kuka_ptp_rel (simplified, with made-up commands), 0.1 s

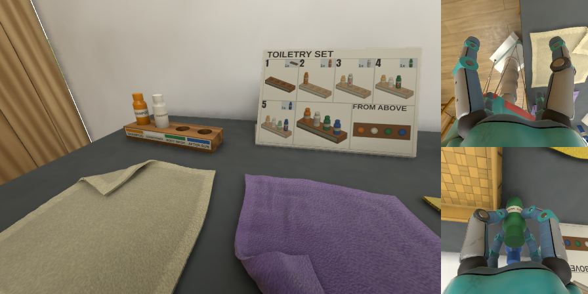R joints 56 135 -99 102 121 -53 -50, 142 -695 93, 1 -1 -100, 96 28 1, 33, tips 0 -23 123, 23 0 123, 0 24 123, -24 0 123. L joints 103 77 -80 142 -69 80 85, 286 225 186, -1 0 -100, 100 1 -1, 126, tips 0 73 123, 73 0 123, 0 -73 123, -73 0 123. Torso joints 387. Base. Head -25 28. Camera 160 -39 207, 80 -37 -46, -42 -91 0

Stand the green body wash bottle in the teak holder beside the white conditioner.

R: PTP_REL {A1 -0.63, A2 0.38, A3 2.71, A4 2.09, A5 -0.92, A6 -0.95, A7 3.52}
R: GRIP(18.5)
L: PTP_REL {A1 -0.01, A2 -0.06, A3 -0.02, A4 -0.07, A5 -0.01, A6 0.01, A7 -0.02}
